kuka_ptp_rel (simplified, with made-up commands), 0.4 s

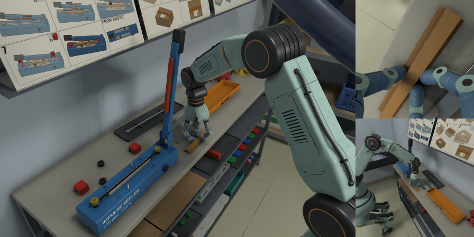R joints 23 26 92 2 57 -24, 443 -206 855, -10 -1 -99, 99 1 -10, 18, tips 0 -21 146, 12 9 144, -12 10 144. Torso joints 165. Base. Camera 51 494 1489, 47 -68 -57, -82 -58 1

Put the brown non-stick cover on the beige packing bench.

GRIP(43.2)
SET_thumb({thumb_x 0.0, thumb_y -8.5, thumb_z 0.3})
SET_index({index_x 11.6, index_y 5.4, index_z 2.2})
SET_middle({middle_x -10.9, middle_y 4.4, middle_z 2.3})
